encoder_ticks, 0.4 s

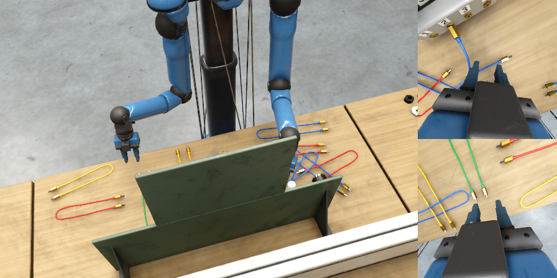R joints 59 -4 122 12 -107 -44, 295 -491 133, 26 -5 -96, -18 -98 0, 37. L joints -14 12 97 5 -94 -21, 540 78 100, 22 -14 -96, -59 -81 -1, 37. Torso joints 833. Base. Camera 1215 -311 1473, -57 10 -82, 24 97 -6
2723,1999,3437,2185,826,1542,37,1885,2183,3148,2104,978,1811,37,833,0,0,2048

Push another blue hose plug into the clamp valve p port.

2722,2000,3437,2185,827,1543,37,1894,2205,3058,2232,982,1392,37,833,0,0,2048
